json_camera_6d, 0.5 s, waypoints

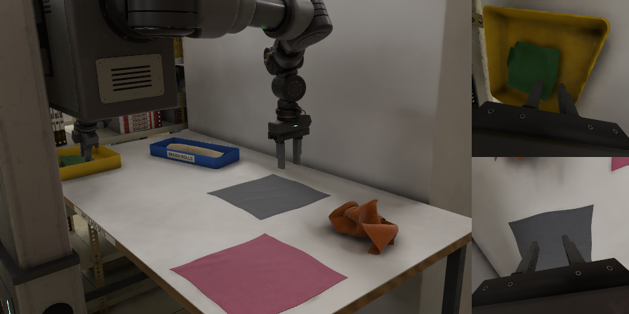R 147 14 1283, 4 96 29, -80 21 -57, 47. L -535 -2 1652, -21 78 59, 56 59 -58, 30. Base. Camera 514, -4 -96 -29
{"right": {"position": [0.147, 0.014, 1.283], "rotation": [0.602, 0.206, -0.771, -0.797, 0.206, -0.567], "gripper": 0.047}, "left": {"position": [-0.535, -0.002, 1.652], "rotation": [0.801, -0.204, 0.563, 0.560, 0.591, -0.581], "gripper": 0.030}, "base": [0.000, 0.000, 0.000]}

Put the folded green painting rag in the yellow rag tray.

{"right": {"position": [0.147, 0.014, 1.283], "rotation": [0.602, 0.206, -0.771, -0.797, 0.206, -0.567], "gripper": 0.047}, "left": {"position": [-0.526, -0.048, 1.622], "rotation": [0.801, -0.201, 0.564, 0.585, 0.467, -0.663], "gripper": 0.035}, "base": [0.000, 0.000, 0.000]}
